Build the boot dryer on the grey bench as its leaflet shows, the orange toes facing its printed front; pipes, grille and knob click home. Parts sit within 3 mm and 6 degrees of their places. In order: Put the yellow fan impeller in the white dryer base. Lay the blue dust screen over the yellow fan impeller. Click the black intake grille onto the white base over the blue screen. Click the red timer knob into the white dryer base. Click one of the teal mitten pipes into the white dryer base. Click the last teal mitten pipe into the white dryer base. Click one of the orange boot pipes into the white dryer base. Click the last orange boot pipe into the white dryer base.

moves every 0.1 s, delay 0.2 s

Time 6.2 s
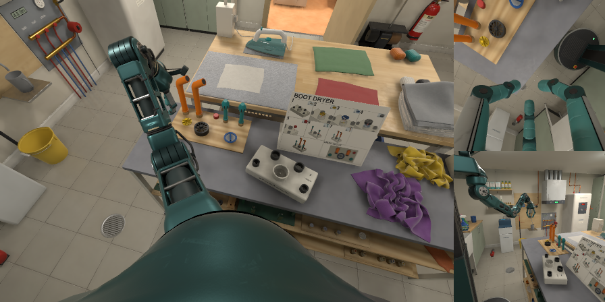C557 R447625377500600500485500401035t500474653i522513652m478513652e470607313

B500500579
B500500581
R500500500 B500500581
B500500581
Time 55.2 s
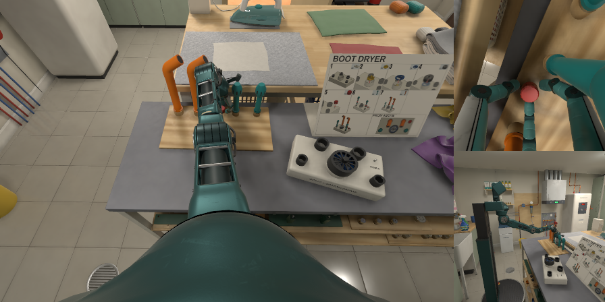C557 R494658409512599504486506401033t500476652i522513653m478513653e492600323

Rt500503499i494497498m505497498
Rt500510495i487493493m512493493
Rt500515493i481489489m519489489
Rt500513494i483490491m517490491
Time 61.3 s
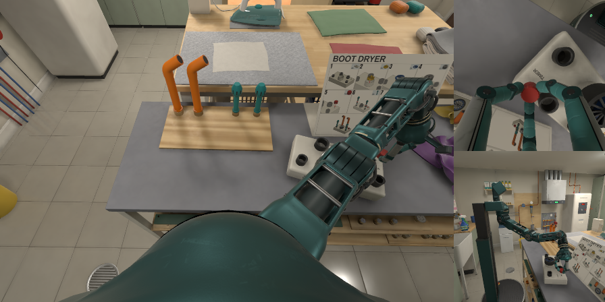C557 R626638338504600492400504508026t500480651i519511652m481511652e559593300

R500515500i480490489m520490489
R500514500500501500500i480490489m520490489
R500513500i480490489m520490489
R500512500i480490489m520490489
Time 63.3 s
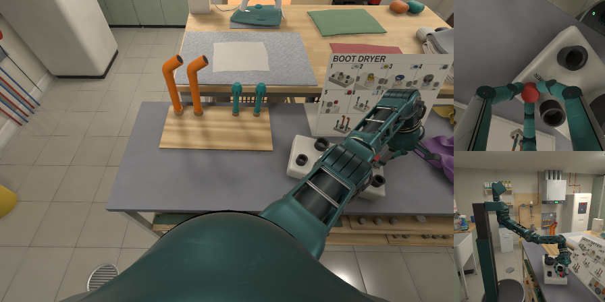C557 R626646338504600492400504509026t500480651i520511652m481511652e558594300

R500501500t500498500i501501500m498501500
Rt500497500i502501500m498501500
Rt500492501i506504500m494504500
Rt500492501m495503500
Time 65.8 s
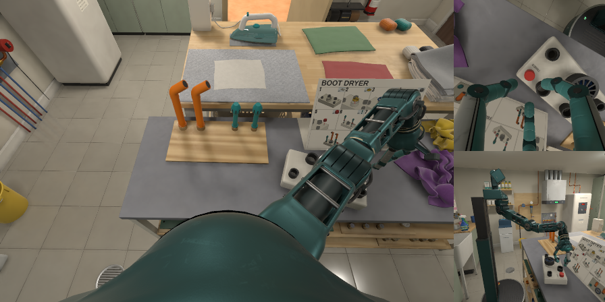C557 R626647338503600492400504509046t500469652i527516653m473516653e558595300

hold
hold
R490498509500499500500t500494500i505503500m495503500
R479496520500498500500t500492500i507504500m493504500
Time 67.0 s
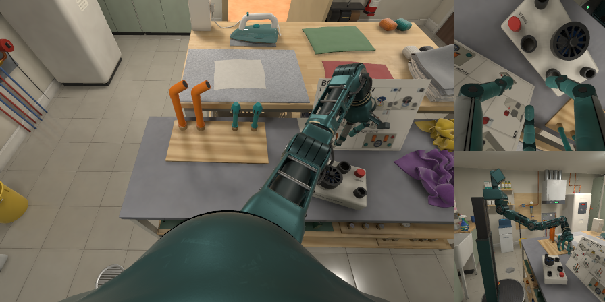C557 R596642365505600495400505495062t500461652i534520653m466520653e541598312

R456493531502491500500
R456492530502490500500
R456493529502490500500
R455494528502490500500
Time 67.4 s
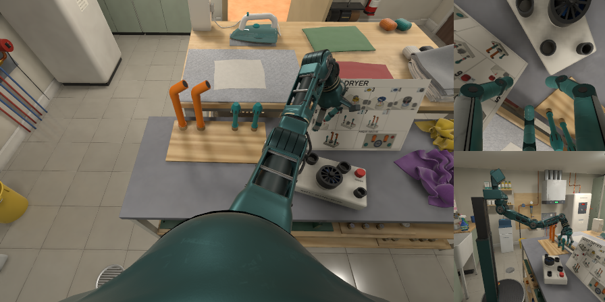C557 R577639379507600499402507481062t500461652i534520653m466520653e530599317

R455494528503489500500
R454494527503489500500
R454495526503488500500
R454496526503488500500
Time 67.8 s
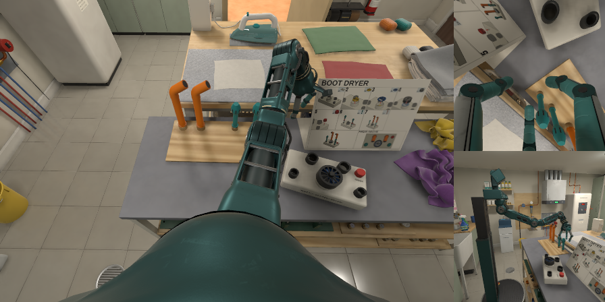C557 R557636391507600503406508466062t500461652i534520653m466520653e520598322

R454499525504488500500
R455503523505488500500
R467512516503491500500
R482517510502495500500
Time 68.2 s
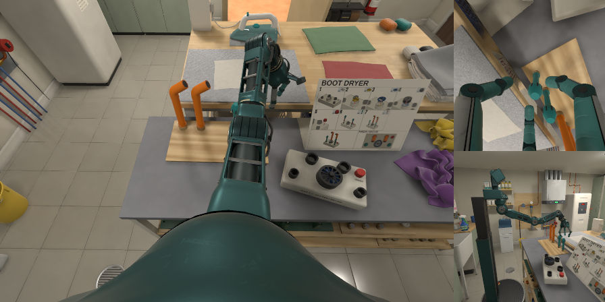C557 R537636402507599510414511450062t500461652i534520653m466520653e510597324

R493512504
R499504501
hold
hold
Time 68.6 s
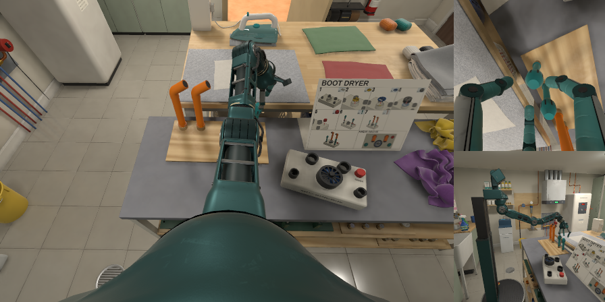C557 R532641405506599512417512446062t500461652i534520653m466520653e507598324

hold
hold
hold
R501500500
hold
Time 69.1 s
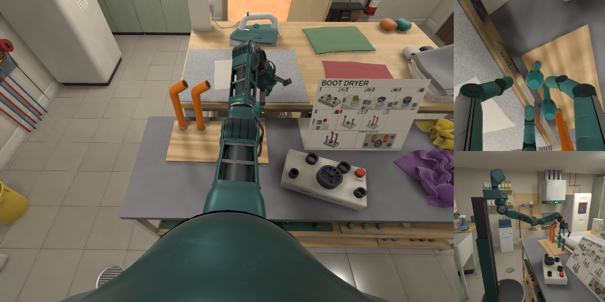C557 R532641405506599512417512446062t500461652i534520653m466520653e507598324

hold
hold
R500508498500504500500t500505500i496498500m504498500
R499516495500507500500t500504499i494497498m506496498
R499523496500505500500t500501500i498499500m502499500
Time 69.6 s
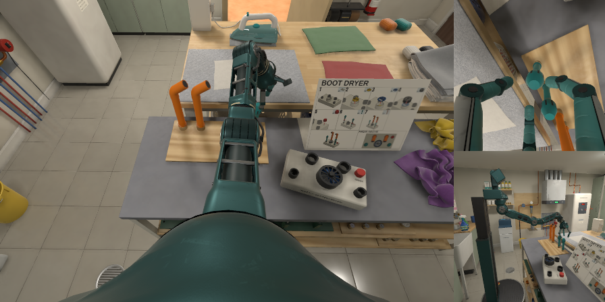C557 R532641405506599512416512447062t500461652i534520653m466520653e507598324

R500524499t500502500i498499500m503498500
R500521500t500507499i492496498m508495498
R500515500t500504500i496498500m504498500
R500508500t500507501i494496501m504498501
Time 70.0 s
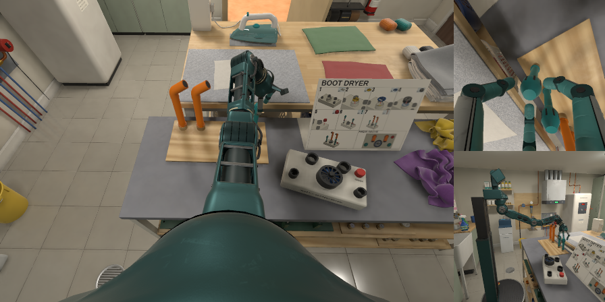C557 R532651404507599512413512452053t500465652i530517652m470517652e507600323

Rt500503501i498499501m502499501
Rt500504500i497498500m504498500
Ri498499499
R500500500t500508497i490494496m510494496
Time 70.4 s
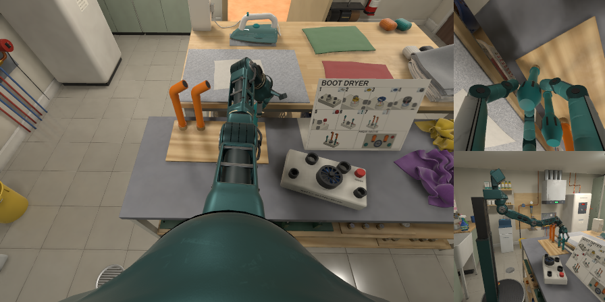C557 R532654404507599512413512452040t500472653i524514652m476514653e507600323

R500499500t500514495i483490492m517490492
R500494500t500516493i480488490m520489489
R500487500t500515494m519489490
R500479500
R500477499
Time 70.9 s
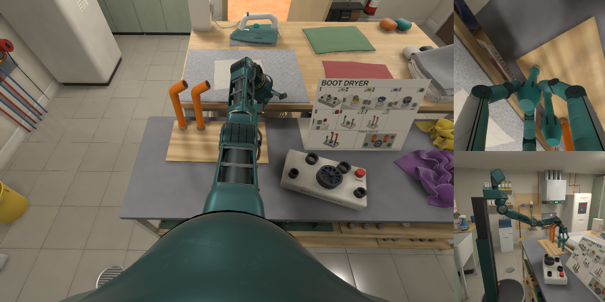C557 R532652404507599512413512452034t500475652i522513651m478513652e507600323

R500485499
R500495500
hold
hold
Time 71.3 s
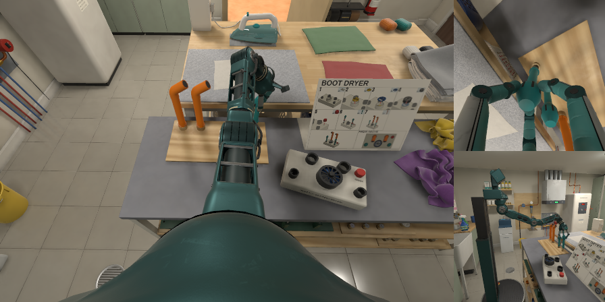C557 R532645404507599512413512452034t500475652i522513651m478513652e507599323

R508491495499502500500
R518483489499504500500
R530482481499506501500
R538485474498507501500
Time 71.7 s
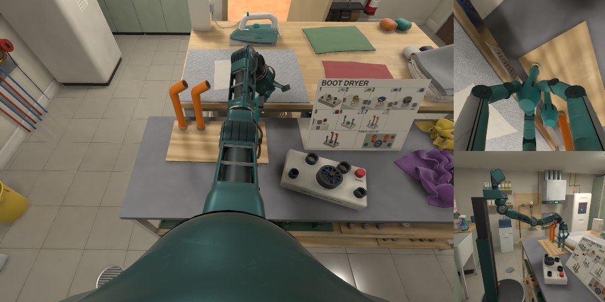C557 R533643403507599511413512453034t500475652i522513651m478513652e507599323

R543487470498508501500
R543489469499508501500
R542489469499507500500
R542489469500507500500
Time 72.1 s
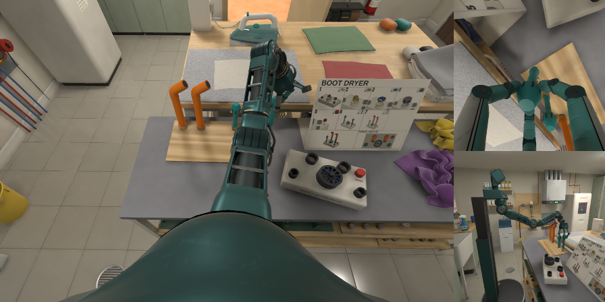C557 R551636391507599509407510463034t500475652i522513651m478513652e518604319

R541490468500506500500
R541490467501506499500
R541490467501506499500
R540491466501505499500
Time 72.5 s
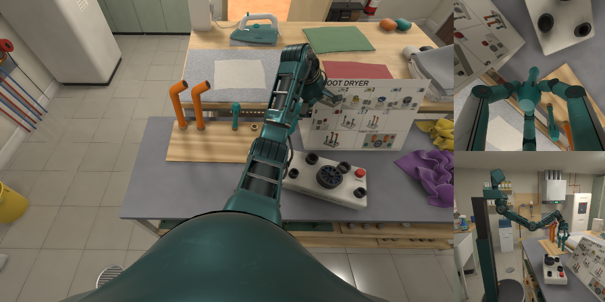C557 R569631377508599509404510473034t500475652i522513651m478513652e528608313

R539491466501504499500
R538491465502505499500
R537492463502505499500
R536493461501505498500
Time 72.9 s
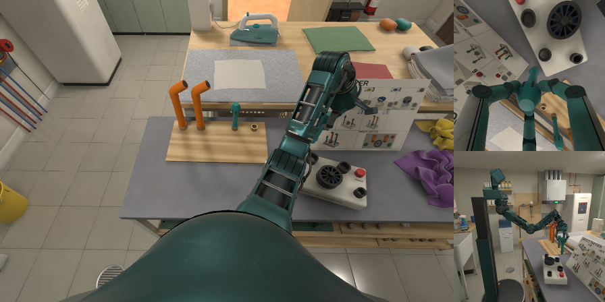C557 R585627364509599510403511479034t500475652i522513651m478513652e535610308

R535495460501505498500
R534497459501504499500
R532500458500504500500
R530502457499504500500
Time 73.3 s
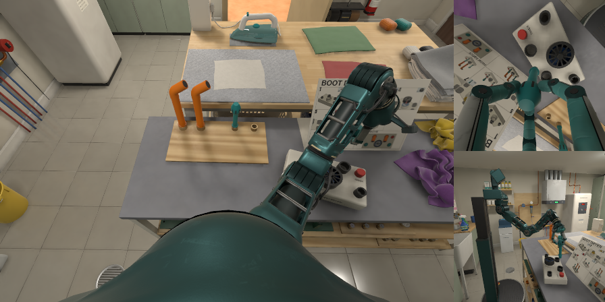C557 R603624345513598512402514488034t500475652i522513651m478513652e546614297

R527506455498504501500
R523511457498503502500
R516516468499502502500
R509518481499502501500
